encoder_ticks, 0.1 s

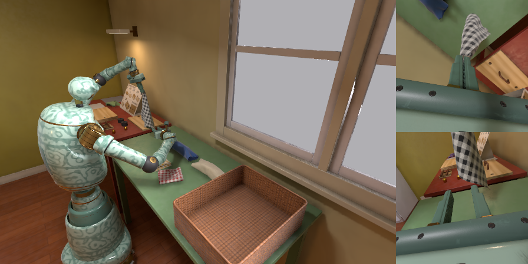R joints 58 32 -54 85 -60 59 -95, 535 -9 174, 0 100 -4, 100 0 0, 32. L joints 135 32 -89 81 152 -122 122, 534 161 424, 26 -12 -96, -42 88 -22, 2. Torso joints 280. Base. Camera -78 -1315 819, 55 72 -43, 79 -61 0
2711,2408,1436,3020,1366,2721,966,32,3581,2414,1036,2970,3775,655,3436,2,280,0,0,2048

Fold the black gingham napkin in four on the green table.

2711,2408,1436,3020,1366,2721,966,32,3592,2413,1010,2946,3808,671,3500,0,280,0,0,2048
